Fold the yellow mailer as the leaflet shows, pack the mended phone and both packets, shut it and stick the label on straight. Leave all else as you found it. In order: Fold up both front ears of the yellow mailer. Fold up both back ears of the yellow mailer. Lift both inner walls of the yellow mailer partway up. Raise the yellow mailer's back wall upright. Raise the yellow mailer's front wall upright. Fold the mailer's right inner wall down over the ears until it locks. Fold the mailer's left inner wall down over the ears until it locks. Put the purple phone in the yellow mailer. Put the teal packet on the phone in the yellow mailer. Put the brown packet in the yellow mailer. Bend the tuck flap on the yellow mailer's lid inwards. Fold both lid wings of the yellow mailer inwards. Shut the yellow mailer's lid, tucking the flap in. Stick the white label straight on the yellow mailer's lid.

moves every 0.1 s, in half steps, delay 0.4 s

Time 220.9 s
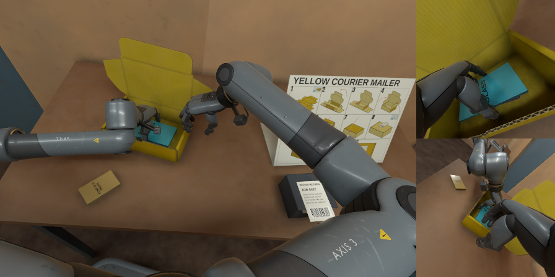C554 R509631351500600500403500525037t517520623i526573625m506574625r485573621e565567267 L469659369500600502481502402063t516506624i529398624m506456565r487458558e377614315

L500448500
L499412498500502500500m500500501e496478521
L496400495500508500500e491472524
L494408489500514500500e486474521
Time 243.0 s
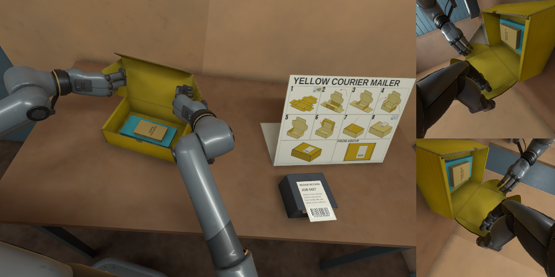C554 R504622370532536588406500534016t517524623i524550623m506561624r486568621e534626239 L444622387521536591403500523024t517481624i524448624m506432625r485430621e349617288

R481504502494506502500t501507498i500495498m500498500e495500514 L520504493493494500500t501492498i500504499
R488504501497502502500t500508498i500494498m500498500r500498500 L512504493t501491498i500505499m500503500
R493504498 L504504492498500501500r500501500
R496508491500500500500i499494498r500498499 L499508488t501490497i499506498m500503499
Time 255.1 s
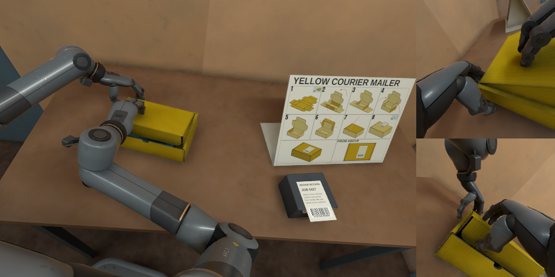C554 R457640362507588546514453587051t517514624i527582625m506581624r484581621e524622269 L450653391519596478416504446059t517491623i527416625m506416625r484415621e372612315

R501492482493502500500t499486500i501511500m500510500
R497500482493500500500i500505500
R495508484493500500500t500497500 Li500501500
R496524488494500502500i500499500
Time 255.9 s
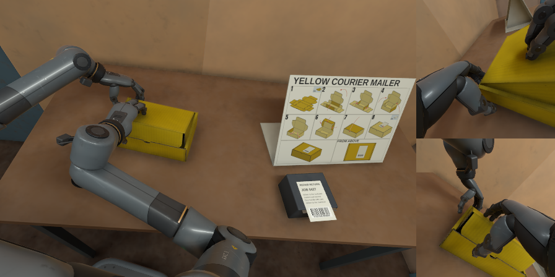C554 R457639356507593537517462591081t516498624i528596625m506596624r483594621e523623268 L450653391519596477416504446057t517491623i527418625m506416625r484415621e372612315

R500516500491500502500m500498501
R500510500491500502500m500497501
R500508500491500502500
Rm500496500
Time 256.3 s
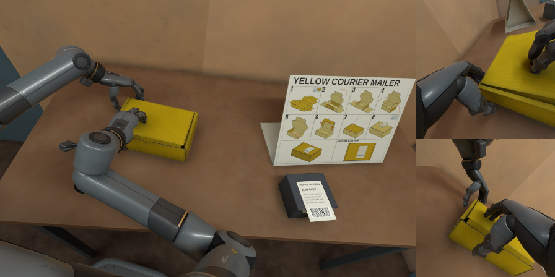C554 R457646354506594532518467593081t516498624i528595625m506597624r483594621e524624266 L450653391519596477416504446058t517491623i527417626m506416625r484415621e372612315

Rm500495500
hold
Rm500494501
R500500500t500501500i500497500m500495501r500498500 L498496501t500497500i500502500m500503500r500503500
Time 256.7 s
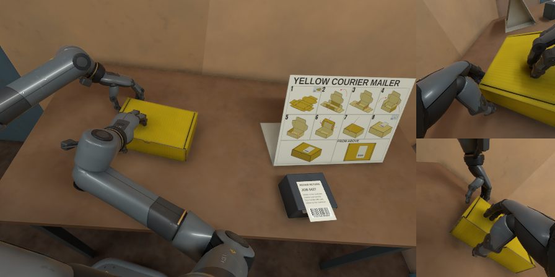C554 R457648354505596528518472594081t516498624i528594625m506597625r483594621e523624266 L450653391519596478416504446058t517491623i527416625m506416625r484415621e372612315

R502476496t500506499i499491500m500491500r501493500 L490480510500498500500t500495500i500504500m500505500r501508500
R510452490t500510500i499489500m500488500r501489500 L481458517500496500500t500495500i500504500m500505500r500505500
R540450480503500500500t500510500i500495500m500490500r501491500e536490485 L473436511t500495500i500505500m500505500r500505500
R573468470506500501500t500504500i500496500m500495500 L472424499502504503500t500496500i500505500m500505500r500504500
R593488467507498502500t500503500m500497500 L489438478510518507500t500496500i500505500
R602502465508498501500t500499500i500499500m500499500 L508460461518530511500t500499500i500501500m500501500
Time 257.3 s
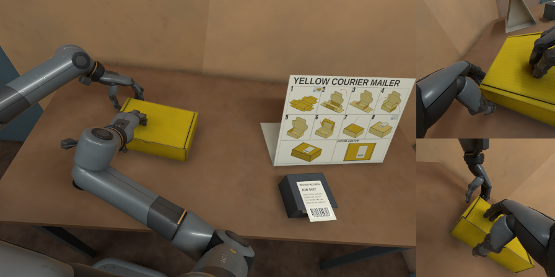C554 R457646354505596527518473595074t516501624i528590625m506592625r483592621e523624266 L449651392519596478416504445054t517488623i527418625m506419625r484419621e372612315

R601508464510500500500t501506500i500496500m500497500e582468410 L515476454524536512500t500493499i500505499m500503499
R598508463510500503500t500501500i500499500m500499500e578454408 L513482455527536509500t500499500i500501500m500501500
R599506462510498503500t500504500i500497500m500499500e571444401 L511490462523530507500t500496500i500503500m500502500
R599506458510496500500t500499500i500501500m500501500e563434397 L514494472518524507500t500501500i500499500m500499500
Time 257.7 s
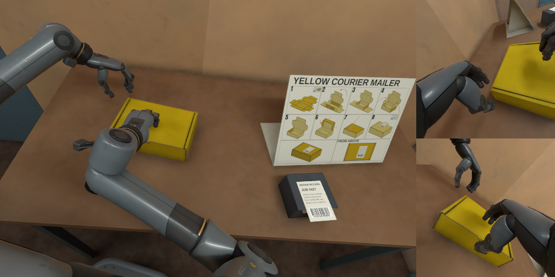C554 R471638348504595530517470594057t517509624i527583625m506583625r484583621e534622257 L444637392516597480414504450042t517483623i526424625m506425625r485424621e367607317

R597506456512496499500e554422399 L511498484511514504500t500501500i500499500
R596506455510496500500t500499500i500502500 Lm500499500
R594504451510496500500
R592502450513494500500
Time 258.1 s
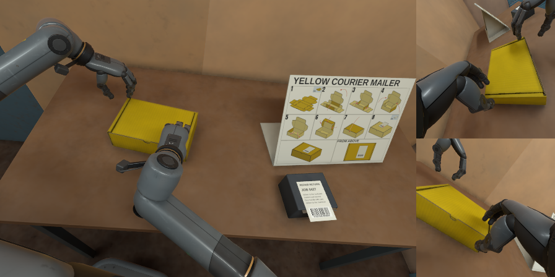C554 R493640340502593537517463591052t517512624i527581625m506581625r484583621e552613236 L446633383505600497404504474037t517480623i526427625m506426624r485425621e363607315

R588502448513492500500e488436401
R584500446513492500500e457472394
R578498448512492499500e424518390
R573500450510494497500e387566397
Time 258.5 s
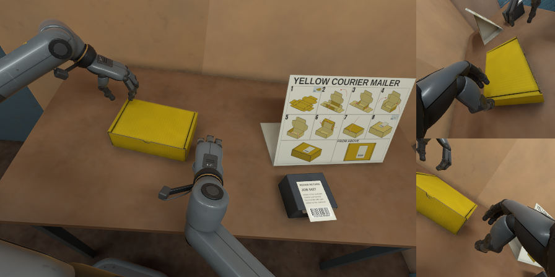C554 R515640330500590545514456589054t517511624i527582625m506582625r484583621e561594214 L448633381503600501402503480038t517480623i526426625m506425624r485425621e363607315

R573502447512494499500e357594418
R577500439512492499500e354588447
R579498432512490499500e384562473
R578496431513488500500e428534492
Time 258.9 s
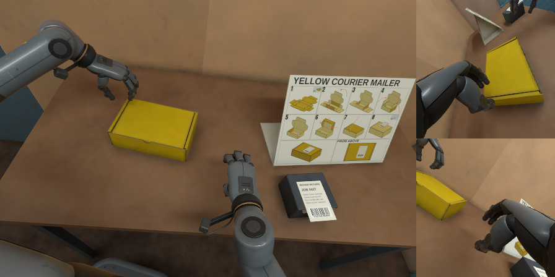C554 R532640319496585552507448585054t517511624i527582625m506582625r484583621e552587191 L448633381503600501402503480038t517480623i526426625m506425624r485425621e363607315

R580494434513488500500e466518501
R586496437512490499500e492510506
R586496442509492498500e513506510
R590494447507494500500
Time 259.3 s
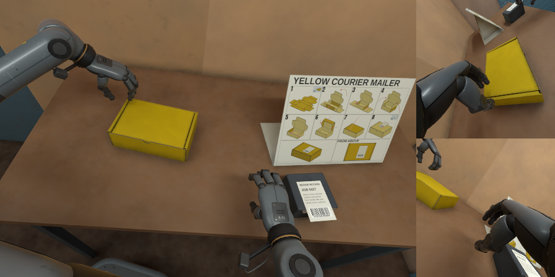C554 R549639305494580559501441581054t517511624i527582625m506582625r484583621e523604178 L447633381503600501402503480038t517480623i526426625m506425624r485425621e363607315

R593496454506496498500
R597498462502500496500
R594498469499504496500
R581500481498506494500
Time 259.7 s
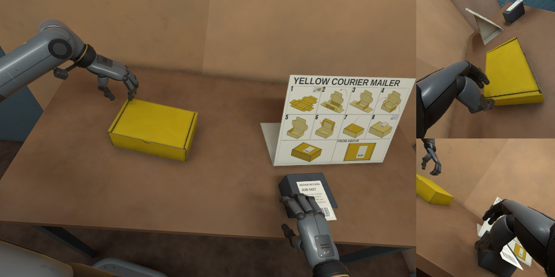C554 R567638291490575565495434575054t517511624i527582625m506582625r484583621e520607178 L448633381503600501402503480038t517480623i526426625m506425624r485425621e363607315

R563500490496506495500
R532500496
hold
hold
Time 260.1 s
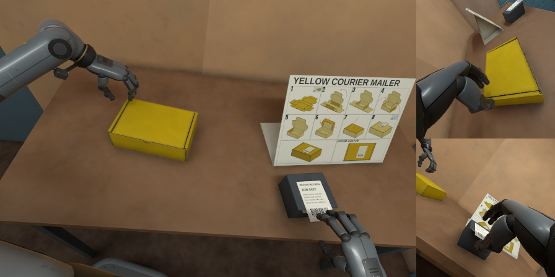C554 R588637281491573567493432573054t517511624i527582625m506582625r484583621e529606182 L448633381503600501402503480038t517480623i526426625m506425624r485425621e363607315

hold
hold
R494516505511500502500t500504500i500496500m500496500r500496500
R489532508524500502500t500505500i500495500m500495500r500495500
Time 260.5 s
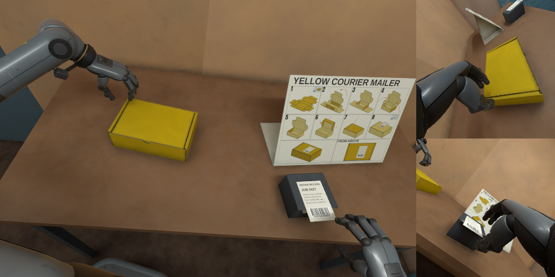C554 R597637280494575566494433574054t517511624i527582625m506582625r484583621e533605185 L448633381503600501402503480038t517480623i526426625m506425624r485425621e363607315

R491538514530500503500i500495500m500495500r500495500
R495534519530500503500t500504500i500495500m500495500r500495500
R496524528520500503500t500504500i500495500m500495500r500495500
R497514532508500501500t500504500i500495500m500495500r500494500
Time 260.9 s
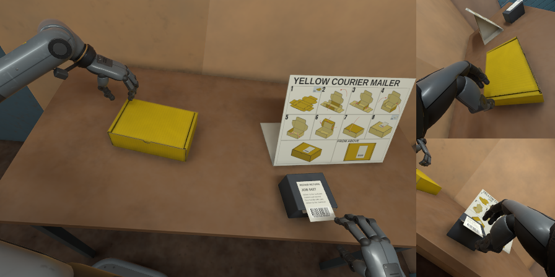C554 R596639280494572569494431572052t517512624i527581625m506581625r484582621e532607186 L448633381503600501402503480038t517480623i526426625m506425624r485425621e363607315

R497504532t500504500i500495500m500495500r501494500
R497500532t500505500i500495500m500495500r501494500
R497500525t500505500i500495500m500495500r501494500
R498500517t500505500i500495500m500495500r501494500
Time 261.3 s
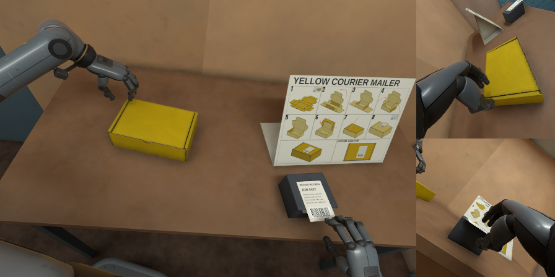C554 R595645285492557582495418557040t517518624i526574625m506574625r485575621e529617195 L448633381503600501402503480038t517480623i526426625m506425624r485425621e363607315

R500500510t500505500i500495500m500495500r501494500
Rt500505500i500495500m500495500r501494499
R498500501t500505500i499495500m500495500r501494499
Rt500506500i499495500m500495500r501494500
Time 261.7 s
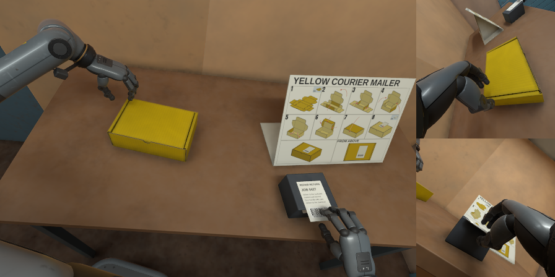C554 R594646292492556582495417556028t517523624i525568625m506568625r486567621e530619199 L448633381503600501402503480038t517480623i526426625m506425624r485425621e363607315

Rt500506500i499494500m500495500
Rt500506500i499494500m500494500r500495500
Rt500506500i499494500m500494500r500495500
Rt500506500i499495500m500494500
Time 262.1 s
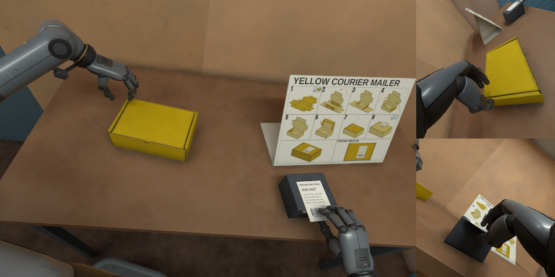C554 R594646293492556582495417556016t517529624i525562625m506562625r486560621e530619199 L448633381503600501402503480038t517480623i526426625m506425624r485425621e363607315

R500500500t500504499i500497499m500498499r500496500
Rt501508497i500496498m500498498
Rt501511496i500494497m500496497r500497499
Rt501511496
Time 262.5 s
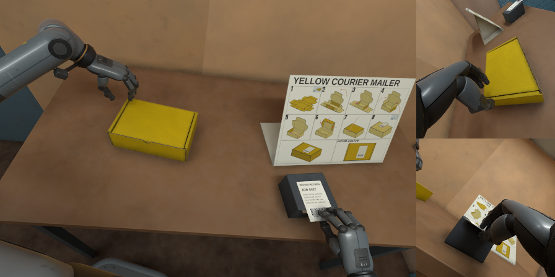C554 R594646293492556582495417556004t517535624i524556625m506556625r487553621e530619199 L448633381503600501402503480038t517480623i526426625m506425624r485425621e363607315

Rt501511496i499493497m500495498r500497498
Rt501510497 L500500500
R500502500
R501490502
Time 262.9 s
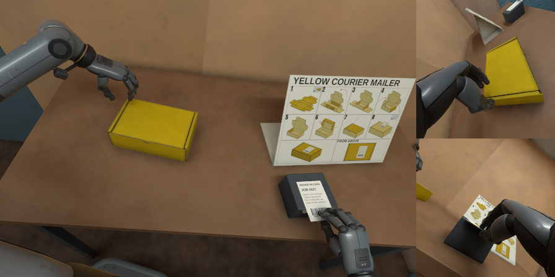C554 R594646293492556582495417556001t517537624i524554625m506555625r487552622e530619199 L448633381503600501402503480038t517480623i526426625m506425624r485425621e363607315

R500476503e499500496
R499464508
R500456513
R498454517
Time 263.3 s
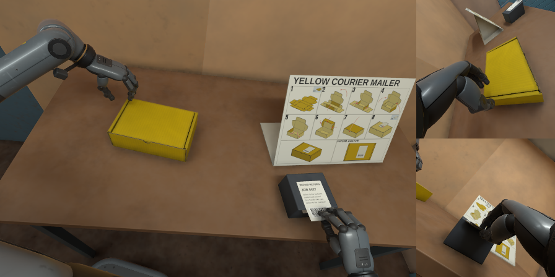C554 R594645293493556583495417556000t517538623i524554624m506554625r487552621e530619199 L447633381503600501402503480038t517480623i526426625m506425624r485425621e363607315

R497454520
R498452524
R498450524
R498448517
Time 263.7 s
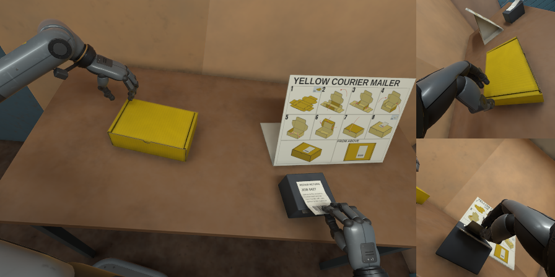C554 R594638295492557582495418556000t517540623i524553624m506553624r487549620e530618198 L447633381503600501402503480038t517480623i526426625m506425624r485425621e363607315

R499452508
R498472504
R498490501
hold
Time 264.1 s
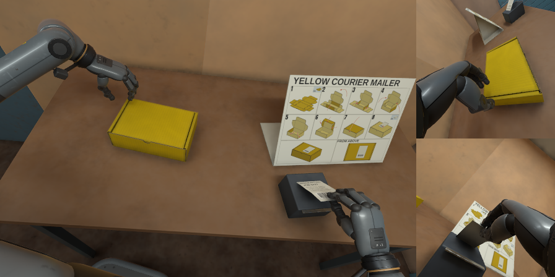C554 R594629300492557582495418556000t517540623i524553624m506553624r487549620e533616197 L447633381503600501402503480038t517480623i526426625m506425624r485425621e363607315

hold
R476502515501498502500 L544506499500514500500
R450504533502494503500 L582510498500526500500
R431508548501492504500 L563508500500520500500
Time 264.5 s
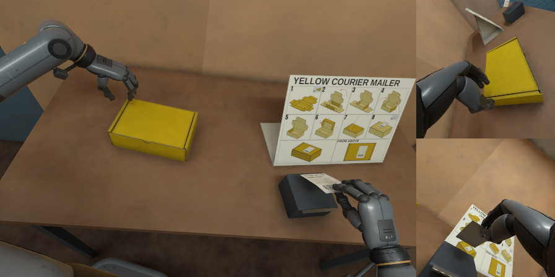C554 R593621302492557582495418556000t517540623i524553624m506553624r487549620e534614195 L447633381503600501402503480038t517480623i526426625m506425624r485425621e363607315

R420508553499492506500
R410502553499492506500e480516507
R406498554498494504500e480518510
R410500556498496504500
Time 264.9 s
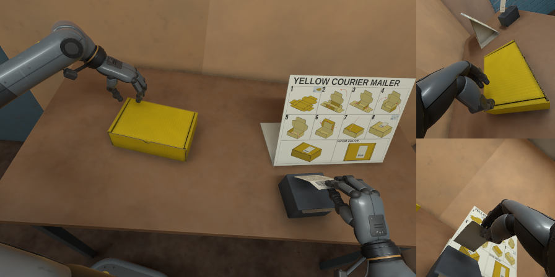C554 R589621304491556582495417556000t517540623i524553624m506553624r487549620e533615196 L454634381503600501401503487038t517481623i526426625m506425624r485425621e370606319

R415504557
R415500557498500504500
R410494556497504502500
R410490556496512501500
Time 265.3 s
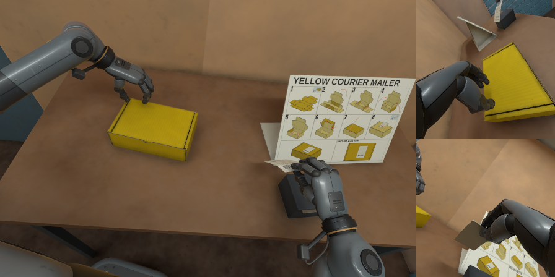C554 R568622317484556581495417556000t517540623i524553624m506553624r487549620e529618197 L459634381503600501400503493038t517481623i526426625m506425624r485425621e372606320

R411486558493518500500
R411482558492524499500
R410480553492526496500
R408486547495524496500e588466556
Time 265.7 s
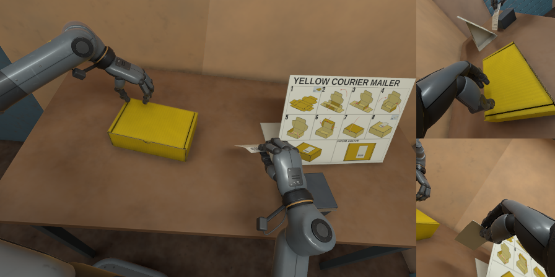C554 R549623330483557580498418558000t517540623i524553624m506553624r487549620e526621199 L459634381503600501400503493038t517481623i526426625m506425624r485425621e371606320

R408494545495520496500e546498578
R405500544495516496500e508526587 L500500500
R405502544496512495500e479540589
R404502543499510496500e457546585
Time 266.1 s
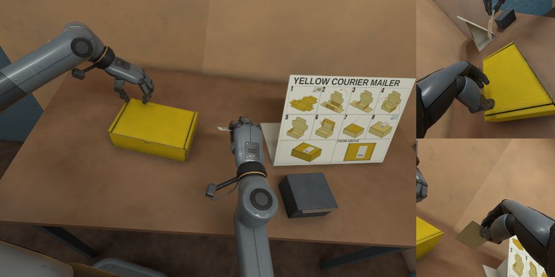C554 R532620342495561579506422562000t517540623i524553624m506553624r487549620e537617204 L459634381503600501400503493038t517481623i526426625m506425624r485425621e371606320

R403504541499508496500
R403504541500506497500
R405508540500504497500
R422520529505502496500e453518548
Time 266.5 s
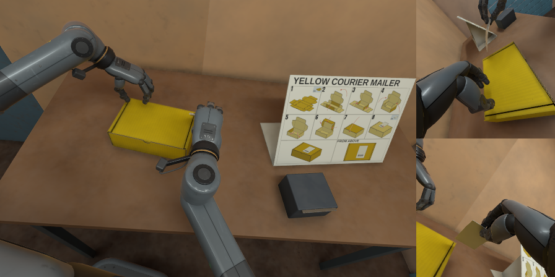C554 R509619353509564576512423563000t517540623i524553624m506553624r487549620e541621222 L459634381503600501400503493038t517481623i526426625m506425624r485425621e372606320

R449532516512502496500e475508524
R474542499513500498500e493502500
R490548487509498498500
R497546480
